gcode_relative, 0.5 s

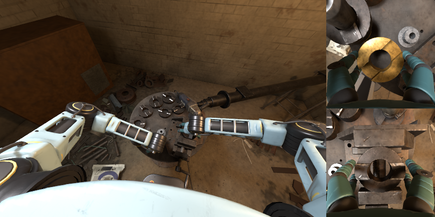R 426 -108 853, 31 -5 -95, -17 -99 0, 107, tips 19 -62 131, 19 61 131, -19 62 131, -19 -62 131. L 329 98 805, 25 18 -95, 59 -80 0, 90, tips 19 53 131, 19 -54 131, -19 -51 132, -19 51 132. Base. Head 9 54. Camera 127 11 1472, 58 9 -81, 15 -99 0

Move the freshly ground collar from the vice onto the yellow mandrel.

T1 G91 G1 X0.0 Y0.0 Z0.0 A0.0 B0.0 C0.0 S106.8
T2 G91 G1 X9.7 Y35.4 Z94.3 A0.1 B0.1 C-10.0 S75.4
